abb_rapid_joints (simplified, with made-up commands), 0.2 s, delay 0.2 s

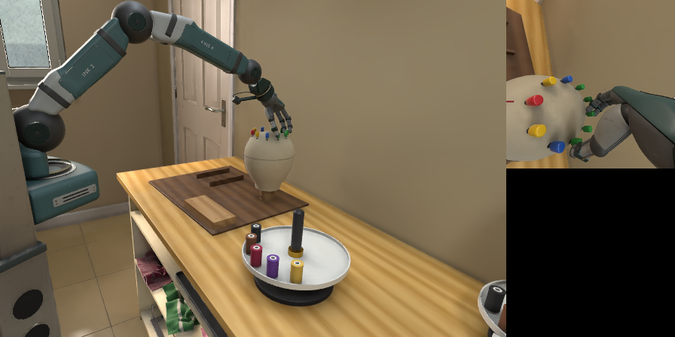R joints 32 37 77 22 -37, 652 -386 1065, -3 -41 -91, 100 -6 -1, 65, tips 15 4 124, 24 82 125, 6 86 126. Torso joints 647. Camera -417 -800 1308, 85 42 -32, 45 -89 3
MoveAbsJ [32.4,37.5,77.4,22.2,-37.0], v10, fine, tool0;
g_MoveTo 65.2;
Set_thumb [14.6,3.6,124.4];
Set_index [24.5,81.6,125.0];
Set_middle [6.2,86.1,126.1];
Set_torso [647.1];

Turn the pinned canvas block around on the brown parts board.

MoveAbsJ [31.3,35.8,83.1,12.4,-49.1], v200, fine, tool0;
g_MoveTo 50.2;
Set_thumb [13.4,17.6,124.5];
Set_index [23.3,77.4,125.0];
Set_middle [7.2,76.1,124.1];
